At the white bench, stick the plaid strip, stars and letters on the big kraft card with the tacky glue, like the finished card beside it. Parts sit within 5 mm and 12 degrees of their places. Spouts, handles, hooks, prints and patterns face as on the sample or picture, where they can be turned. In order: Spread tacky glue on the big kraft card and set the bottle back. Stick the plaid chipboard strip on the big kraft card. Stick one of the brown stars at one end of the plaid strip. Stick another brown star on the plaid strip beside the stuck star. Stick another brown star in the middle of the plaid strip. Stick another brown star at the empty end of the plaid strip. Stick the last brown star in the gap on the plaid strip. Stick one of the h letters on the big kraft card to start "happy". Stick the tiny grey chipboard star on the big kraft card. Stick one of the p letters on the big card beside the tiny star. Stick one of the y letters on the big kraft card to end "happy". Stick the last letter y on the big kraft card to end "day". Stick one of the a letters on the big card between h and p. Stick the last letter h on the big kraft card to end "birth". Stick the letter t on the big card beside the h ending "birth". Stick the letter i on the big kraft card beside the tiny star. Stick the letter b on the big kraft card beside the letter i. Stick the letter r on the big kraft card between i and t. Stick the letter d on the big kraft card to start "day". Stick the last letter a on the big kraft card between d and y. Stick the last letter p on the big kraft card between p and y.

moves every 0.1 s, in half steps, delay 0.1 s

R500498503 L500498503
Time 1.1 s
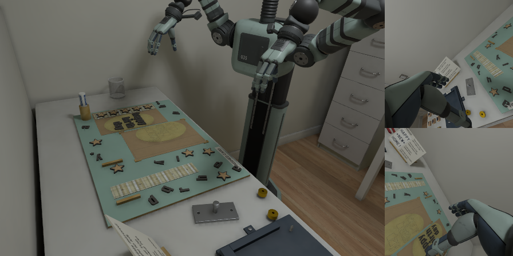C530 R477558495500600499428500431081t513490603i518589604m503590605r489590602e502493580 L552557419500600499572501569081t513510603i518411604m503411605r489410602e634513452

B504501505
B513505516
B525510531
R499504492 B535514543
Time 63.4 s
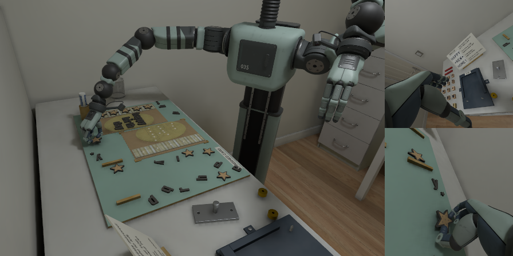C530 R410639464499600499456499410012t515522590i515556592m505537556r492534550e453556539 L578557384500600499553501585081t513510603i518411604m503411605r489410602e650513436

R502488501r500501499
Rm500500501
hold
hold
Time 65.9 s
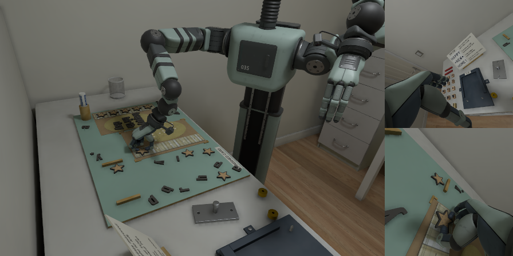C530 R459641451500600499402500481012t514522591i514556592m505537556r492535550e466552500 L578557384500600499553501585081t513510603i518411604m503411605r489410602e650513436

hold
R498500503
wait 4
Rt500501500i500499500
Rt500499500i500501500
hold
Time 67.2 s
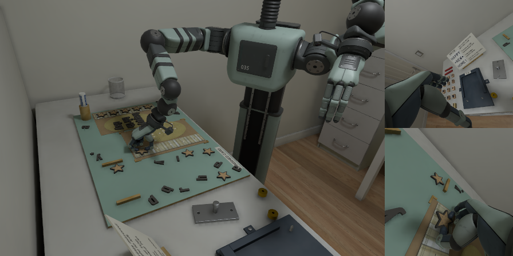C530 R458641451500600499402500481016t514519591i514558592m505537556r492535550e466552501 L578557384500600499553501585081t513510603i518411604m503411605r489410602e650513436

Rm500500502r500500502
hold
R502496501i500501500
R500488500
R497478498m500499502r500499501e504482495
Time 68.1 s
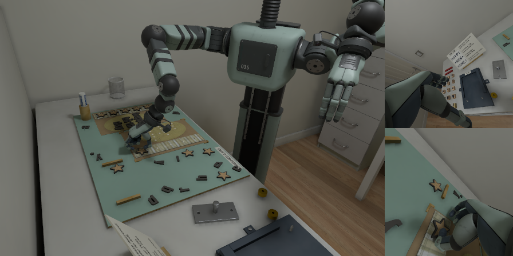C530 R455637445500600499403500476019t514517591i514562592m505536561r492534554e468548498 L578557384500600499553501585081t513510603i518411604m503411605r489410602e650513436

R454498425500482500500r500500501
R461496435500484500500
R472496451498488499500
R479496464497492500500
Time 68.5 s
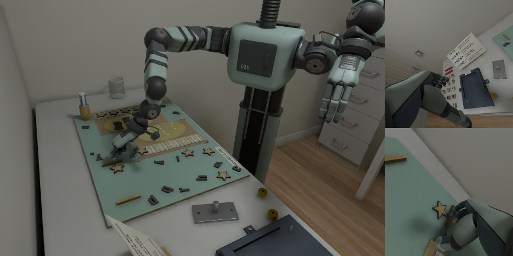C530 R446637431500600500406500465019t513518591i514562592m505536562r492534555e472550494 L578557384500600499553501585081t513510603i518411604m503411605r489410602e650513436

R484498478499494502500
R491498486500496500500
hold
hold
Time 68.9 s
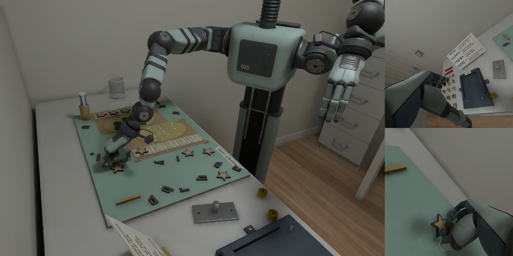C530 R443637424500600500408500461019t513518591i514562592m505536562r492534555e474552491 L578557384500600499553501585081t513510603i518411604m503411605r489410602e650513436

R500498503
hold
R500500503t500499500i500501500
R500510503
R500520503
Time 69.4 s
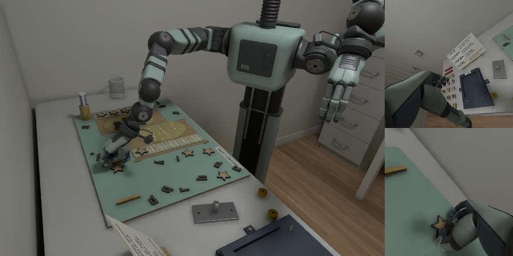C530 R442637424500600500408500461019t513517591i514562592m505536562r492534555e475552490 L578557384500600499553501585081t513510603i518411604m503411605r489410602e650513436

R500522503
R500520503
R499516504
R499512504
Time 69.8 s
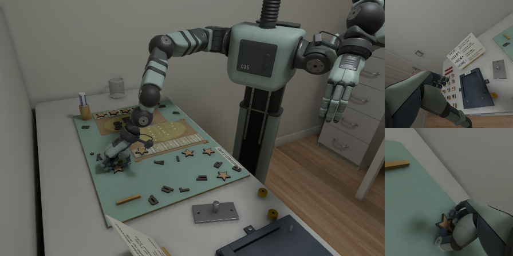C530 R442642424500600500408500461020t513517591i514562592m505536562r492534555e475555490 L578557384500600499553501585081t513510603i518411604m503411605r489410602e650513436

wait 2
Rt500499500
hold
Rt501502500i500499501
Rt501505500i500495501
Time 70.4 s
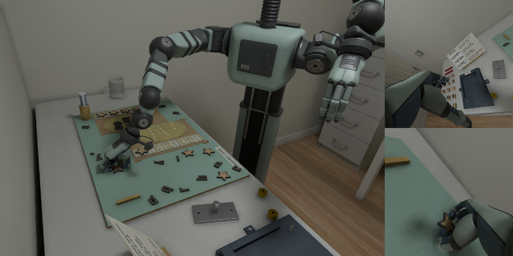C530 R442642424500600500408500461020t513516591i514562591m505536562r492534555e475556490 L578557384500600499553501585081t513510603i518411604m503411605r489410602e650513436

hold
Ri500495500
Rt500502500i501495500
Ri501495500
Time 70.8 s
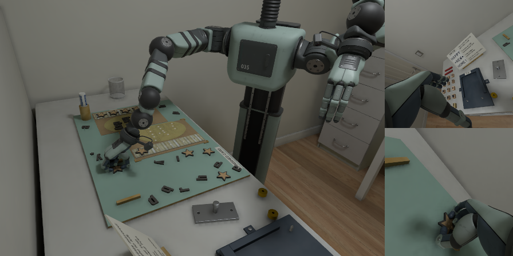C530 R442642424500600500408500461013t514521591i514557591m505536562r492534555e475556490 L578557384500600499553501585081t513510603i518411604m503411605r489410602e650513436

Rt499498500i500499500
Rt500501499i500498499m500500499r500500499
Rt500504498i500496498m500500497r500500497
Rt501506498
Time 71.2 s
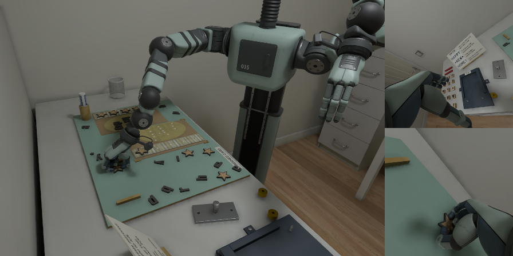C530 R442643424500600500408500461013t514520590i514556591m505537562r492534555e475556490 L578557384500600499553501585081t513510603i518411604m503411605r489410602e650513436

Rt501506498i501494498m500500497
R502494504m500500497r500500498
R502488504r500500498
R500478503i501494498m500500497r500500498
